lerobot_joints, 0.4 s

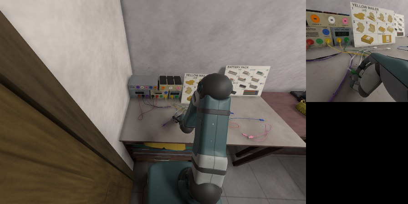R joints 4 37 141 -46 51, 509 2 17, 36 44 -82, 74 -68 -4, 0, tips 19 36 106, 19 56 107, 7 44 64. Torso joints 625. Base. Camera 19 176 757, 68 3 -74, 4 -100 0
{"j1.pos": 4.4, "j2.pos": 37.0, "j3.pos": 141.3, "j4.pos": -45.6, "j5.pos": 50.6, "grip.pos": 0, "thumb_x.pos": 19.1, "thumb_y.pos": 35.5, "thumb_z.pos": 106.1, "index_x.pos": 19.0, "index_y.pos": 55.8, "index_z.pos": 107.3, "middle_x.pos": 6.7, "middle_y.pos": 44.3, "middle_z.pos": 63.7, "t1.pos": 625.5, "forward.pos": 0.0, "left.pos": 0.0, "turn_left.pos": 0.0}

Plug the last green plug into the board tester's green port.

{"j1.pos": -0.9, "j2.pos": 30.5, "j3.pos": 127.0, "j4.pos": -14.9, "j5.pos": 76.8, "grip.pos": 0, "thumb_x.pos": 18.1, "thumb_y.pos": 46.4, "thumb_z.pos": 100.3, "index_x.pos": 20.4, "index_y.pos": 45.0, "index_z.pos": 101.6, "middle_x.pos": 6.7, "middle_y.pos": 45.0, "middle_z.pos": 62.0, "t1.pos": 625.4, "forward.pos": 0.0, "left.pos": 0.0, "turn_left.pos": 0.0}
